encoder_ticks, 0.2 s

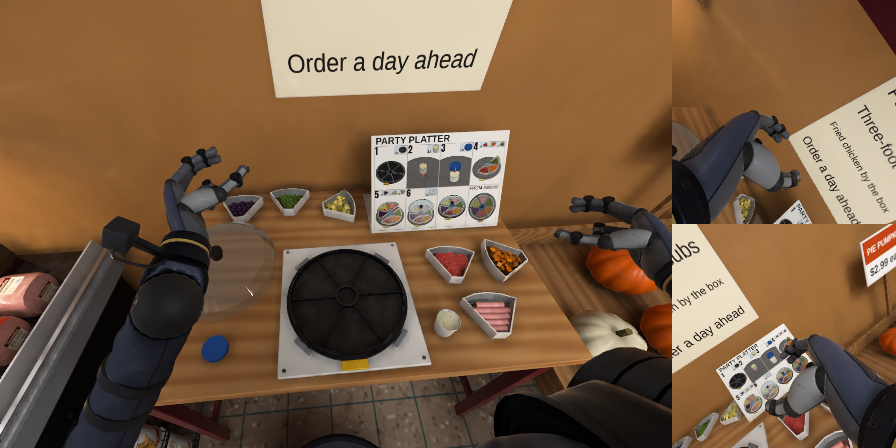R joints -49 24 69 130 83 -38 49, 328 -516 1192, 82 44 -38, 50 -86 10, 68, tips 15 6 125, 24 88 125, 6 89 125, -10 40 66, -21 39 59. L joints 20 17 -36 132 -24 -52 135, 532 34 1282, 62 -77 15, -78 -62 0, 52, tips 15 -13 124, 24 -79 125, 6 -81 125, -10 -40 66, -21 -39 59. Torso joints 835. Base. Head -17 47. Camera 126 -23 1546, 65 -20 -73, -29 -96 0
1491,2323,2830,3525,2993,1613,2604,68,15,6,125,24,88,125,6,89,125,-10,40,66,-21,39,59,2272,2247,1636,3548,1776,1453,3582,52,15,-13,124,24,-79,125,6,-81,125,-10,-40,66,-21,-39,59,835,0,0,2048,1853,2586

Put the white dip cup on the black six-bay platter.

1462,2317,2755,3558,2835,1614,2682,70,15,5,124,24,89,125,6,89,125,-10,40,66,-21,39,59,2272,2247,1637,3548,1776,1454,3582,47,15,-15,124,24,-78,125,6,-80,125,-10,-40,66,-21,-39,59,835,0,0,2048,1853,2586
